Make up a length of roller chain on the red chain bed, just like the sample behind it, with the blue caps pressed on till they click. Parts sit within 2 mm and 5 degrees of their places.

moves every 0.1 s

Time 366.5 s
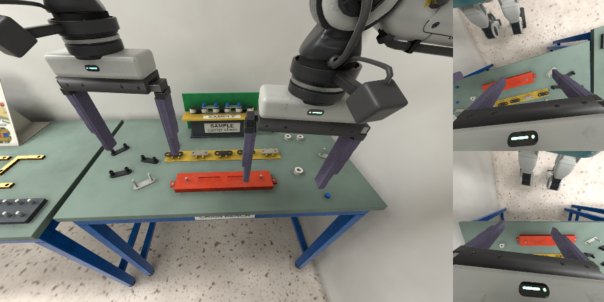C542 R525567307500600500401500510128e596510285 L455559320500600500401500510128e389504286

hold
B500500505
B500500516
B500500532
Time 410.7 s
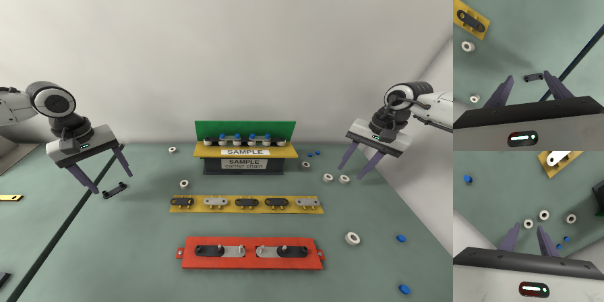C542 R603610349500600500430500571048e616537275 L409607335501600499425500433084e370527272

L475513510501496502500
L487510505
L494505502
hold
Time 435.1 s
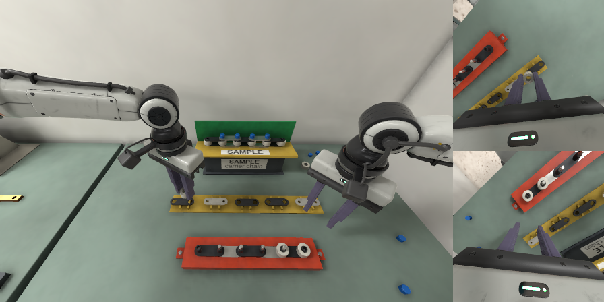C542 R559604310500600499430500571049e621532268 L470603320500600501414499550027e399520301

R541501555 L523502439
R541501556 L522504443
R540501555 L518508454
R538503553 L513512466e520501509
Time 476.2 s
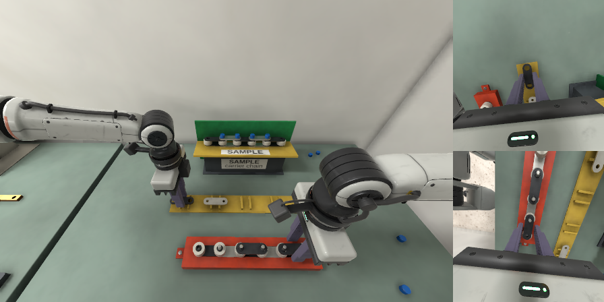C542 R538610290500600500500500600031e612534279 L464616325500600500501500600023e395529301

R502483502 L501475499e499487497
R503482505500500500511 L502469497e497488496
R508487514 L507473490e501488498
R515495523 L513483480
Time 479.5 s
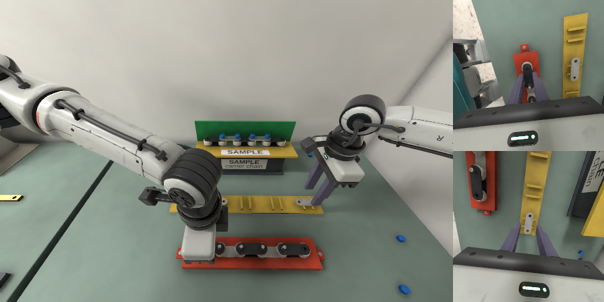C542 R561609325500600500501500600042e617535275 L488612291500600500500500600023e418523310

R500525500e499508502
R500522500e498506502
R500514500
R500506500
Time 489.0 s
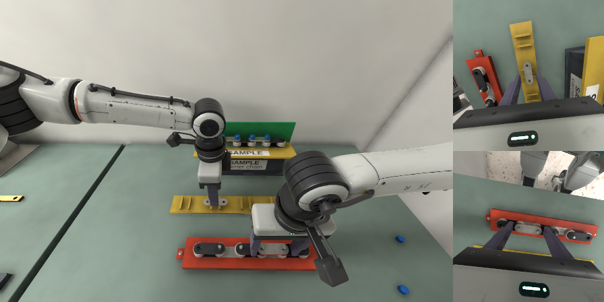C542 R526612289500600500400500499084e601536289 L489613325500600500501500600042e418528311

L499521500
L500514500
L500507500
hold
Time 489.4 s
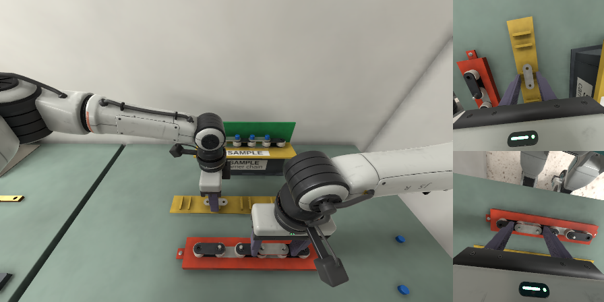C542 R526612289500600500400500499081e601536289 L489619325500600500501500600042e418531311

hold
L500500500500500500468
hold
hold
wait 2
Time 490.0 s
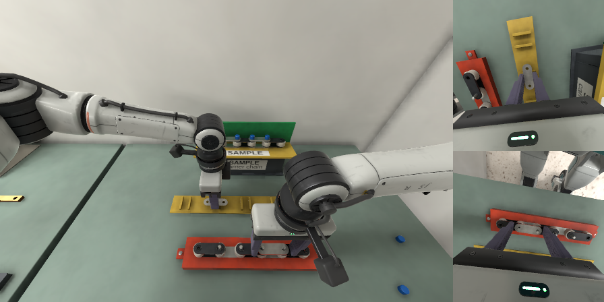C542 R526612289500600500400500499081e601536289 L489619325500600500501500600023e418531311

hold
hold
hold
R500494500 L500494500
R501488501500500500460 L500487500
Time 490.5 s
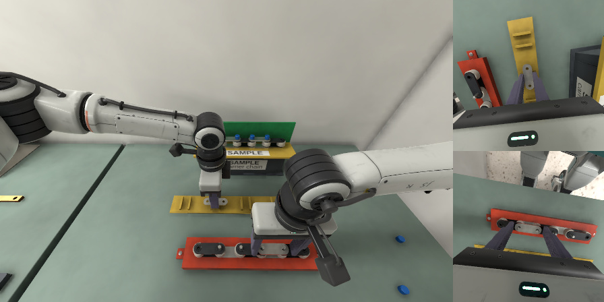C542 R526610289500600500400500499081e601536289 L489618325500600500501500600023e418531311

R504484502500501500460 L500477500e500485498
R509485505501502500460 L501470498
R520491512502504500500 L503472491
R531497520503507500475 L505481481
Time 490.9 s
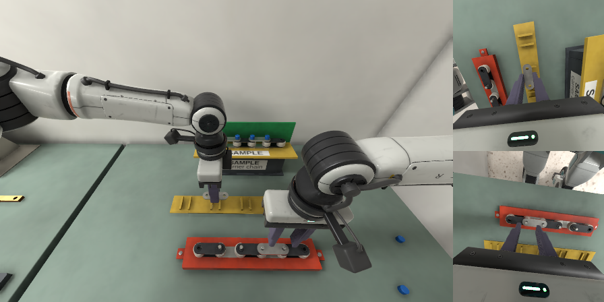C542 R532605293500600502400499504035e606533285 L490607323500600500501500600023e418525310

R542500528504509499500 L510490469
R549500534505511499500 L513497458
R551500539505512499500 L515501451e517492502
R549500543505513498500 L516502449500499500500
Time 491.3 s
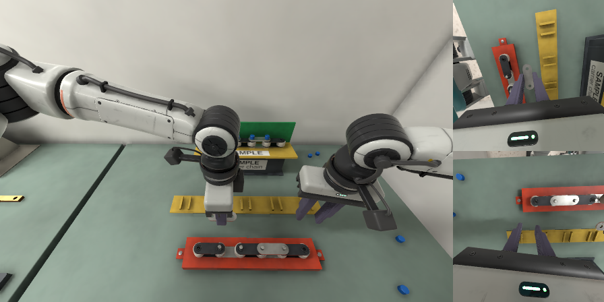C542 R555605312502600510403499523035e620534270 L497605301500600501501499600023e424520311

R547500546506513498500 L514503455
R544500548506513498500e506499491 L510505465499500500500
R541500551506513497500e500498500 L507505478
R538500554506513497500e495498507 L503504489
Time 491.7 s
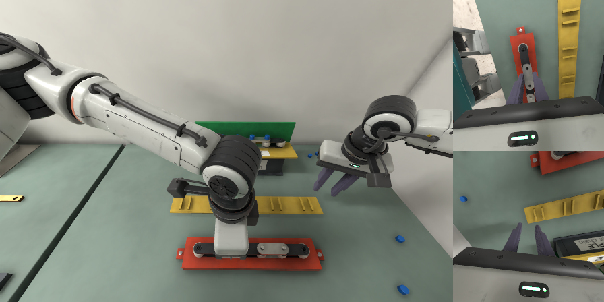C542 R572605330507599516408500540035e622534268 L500607291500600501501499600023e430520312

R534500556506513497500 L501502496
R531500558506513497500
R528500560506512496500
R524500561506512496500
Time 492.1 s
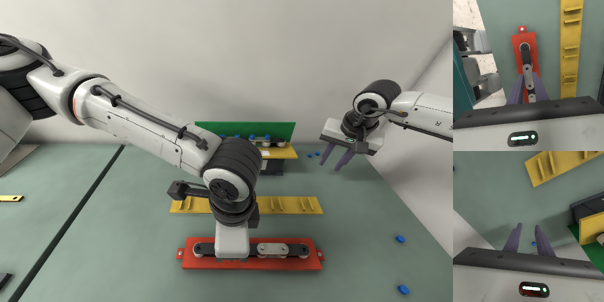C542 R586605355514597521417500556035e616535275 L500607290500600500501500600023e431521312

R520501562506512496500
R516504560505511496500
R511509552505509497500
R507513541504507497500
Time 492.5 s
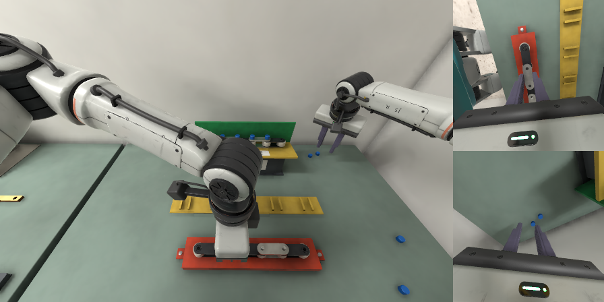C542 R593608378522595523427500569035e600538289 L500607290500600500501500600023e431520312

R503513526503505498500
R499509514
R498504507502500499500
hold
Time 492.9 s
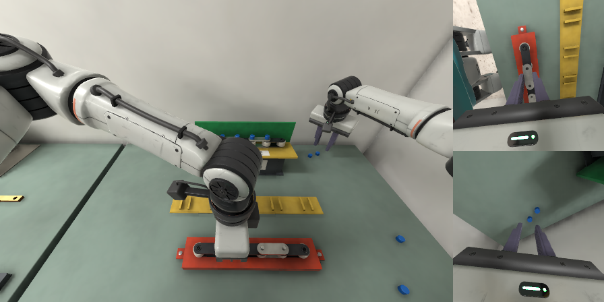C542 R594611384524594524430500571035e591541294 L500607290500600500501500600023e431521312

R498501501
hold
hold
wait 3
L500502500
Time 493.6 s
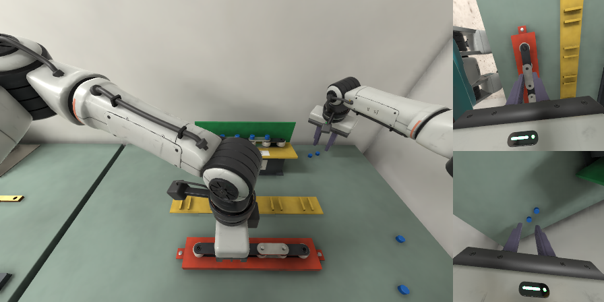C542 R594611384524594524429500571035e591541294 L500607290500600500501500600023e431521312

L500504500
L500505500
L500505500
L500506500
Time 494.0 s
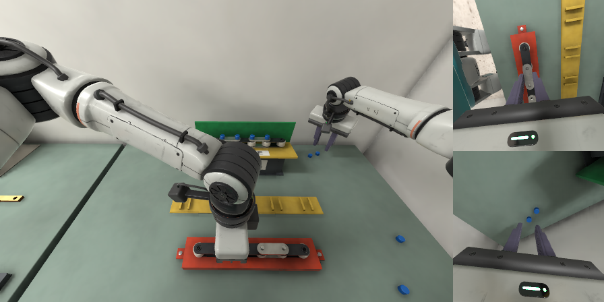C542 R593611384524594524429500571035e591541294 L500609290500600500501500600023e431522312

L500506500
L500506500
L500504500
L500502500
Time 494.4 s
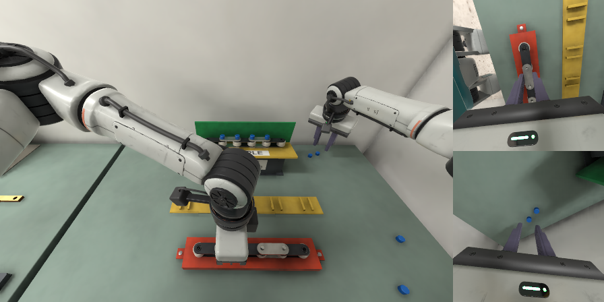C542 R593611384524594524429500571035e591541294 L500612290500600500501500600023e432523312

hold
hold
R500504500 L500501500500499500510
R501510501 L500501500500499500508
R501518501
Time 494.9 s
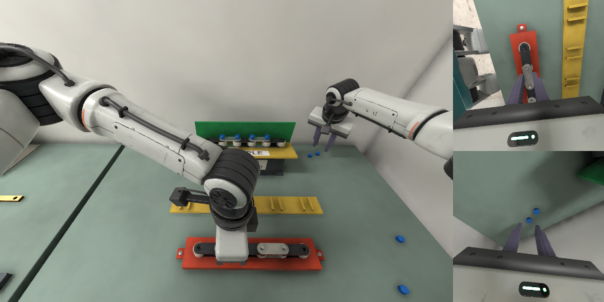C542 R594613384524594524429500571035e591542294 L500612290500600500500500600023e431523312

R500522500
R501519500
R501513499
R500506500
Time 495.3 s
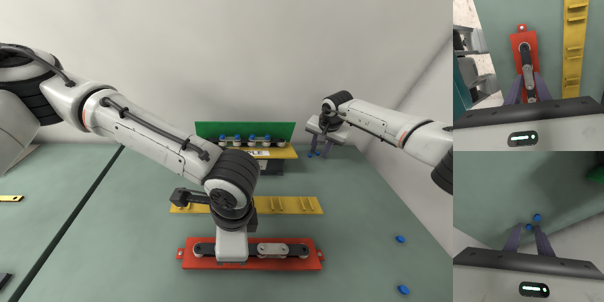C542 R594621384524594524429500571035e590546294 L500612290500600500500500600031e432523312

hold
hold
R500500500500501500465
hold
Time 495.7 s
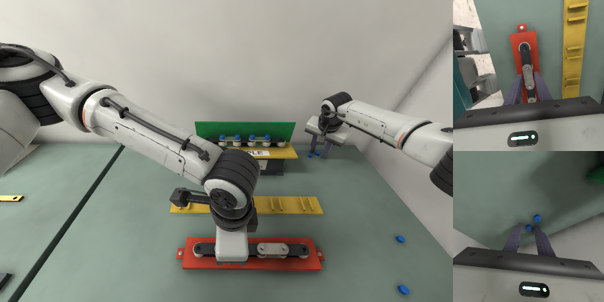C542 R594622384524594524430500571035e589546295 L500612290500600500500500600031e432523312

R500500500500500500500
hold
hold
hold
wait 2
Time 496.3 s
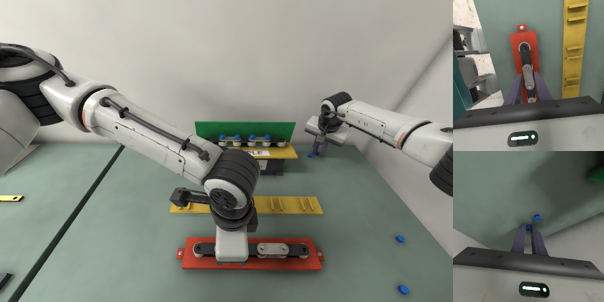C542 R594622384524594524430500571015e589546295 L500612290500600500500500600031e432523312

R500493500 L500493500
R500484500 L499485500500500500539
R499472499 L496473502
R497464496 L490463504
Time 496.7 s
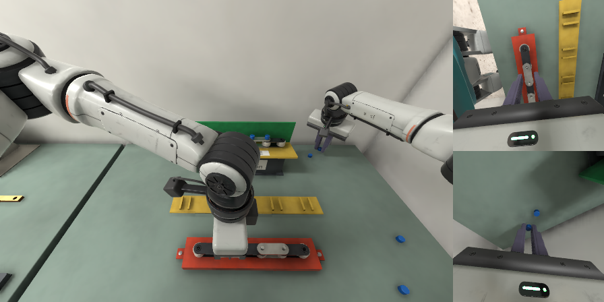C542 R593613384524594525430500571015e591542294 L499603291500600500500500600031e429520311

R493466486500501500500 L478461508
R487475475500502500500 L465466512e457483485
R480487463499503500500 L452478517
R473496452499503501500 L444489520
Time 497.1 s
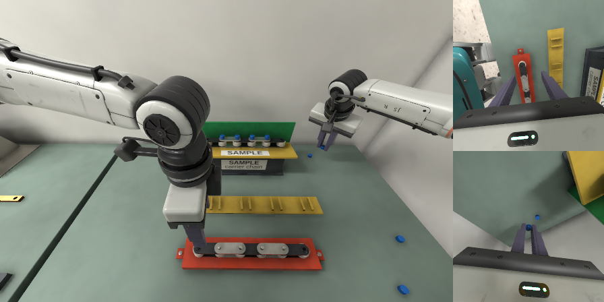C542 R587604371525594524432499573015e601535289 L482591297501600500500500600070e411514305

R468501445499504501500 L440496521
R465501442498505500500 L440499521
R462501442498505500500e509494492 L446501520e454511467
R460501443499505501500e504494496 L455502517
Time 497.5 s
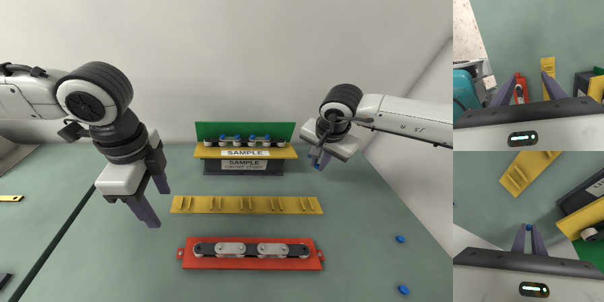C542 R571603347527593523437499577015e609533282 L458590306501600500500500600070e386520291

R460501444499505501500 L469501512
R458502445498504500500 L481501507
R456502447498504500500 L491501503
R455501448499505500500
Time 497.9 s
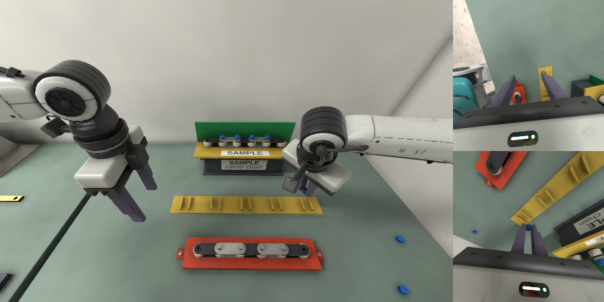C542 R553604323528594521442499581015e606533284 L451590308500600500500500600070e379523285

R453501448499505501500
R451501450499504501500e460493524 L500500501
R451501452498504500500e452484524
R452502454498504500500e446484522
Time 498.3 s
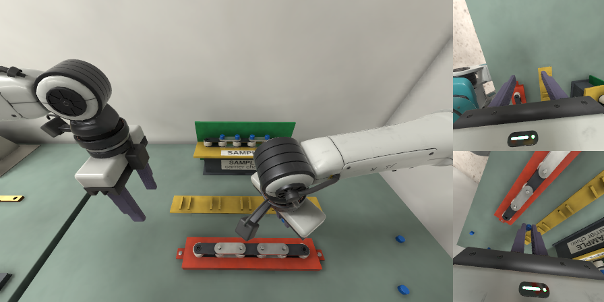C542 R533603302530594519447500585015e590529294 L451590308500600500500500600070e379522285

R458504461499504501500e449486516
R466504470499503501500e458492511
R478505481499502501500
R488503490
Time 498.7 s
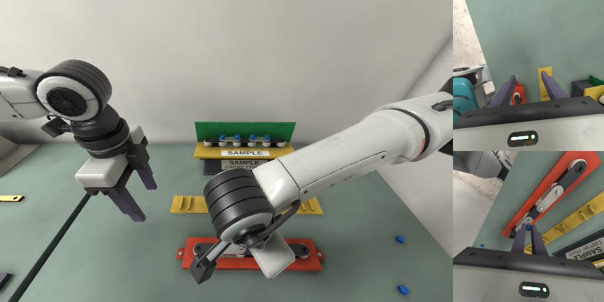C542 R521605291530594518450500587015e572526299 L451590308500600500500500600070e380523285

R495502496
hold
hold
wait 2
R500501500
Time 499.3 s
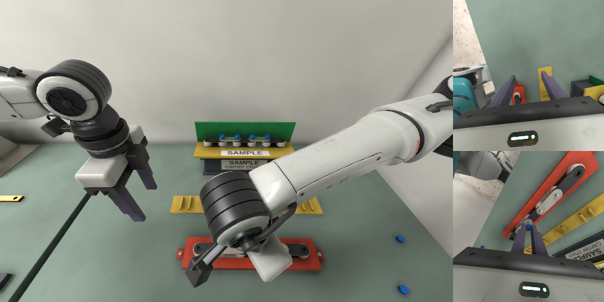C542 R520606291529594517450500587015e570526300 L451590308500600500500500600070e379523285

R500502500
R500504500
R500505500
R500506500
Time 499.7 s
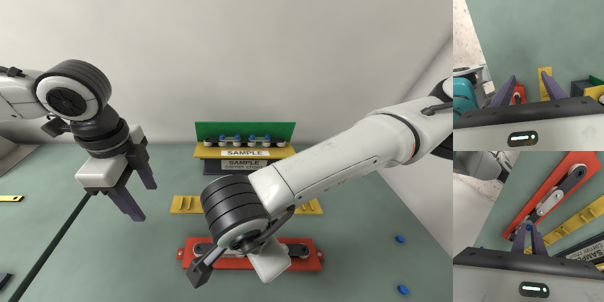C542 R520608291530594517450500587015e570528300 L451590308500600500500500600070e379523285

R500506500
R500506500
R500505500
R500505500
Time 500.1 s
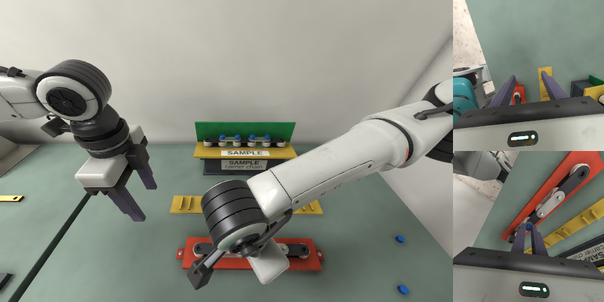C542 R520610291530594518450500587015e570529300 L451590308500600500500500600070e379523285

R500507500
hold
R500506500
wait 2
R500503500499501501511
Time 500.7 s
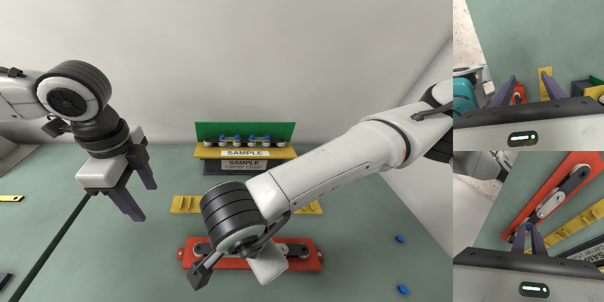C542 R520610291530594518450499587015e569529300 L451590308500600500500500600070e379523285

R500501500
R500500500
hold
hold
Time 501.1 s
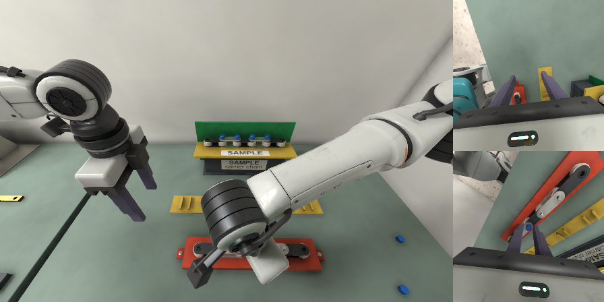C542 R520610291530594517451500587026e570529300 L451590308500600500500500600070e379523285

hold
hold
R500494500
R501488500500500500510
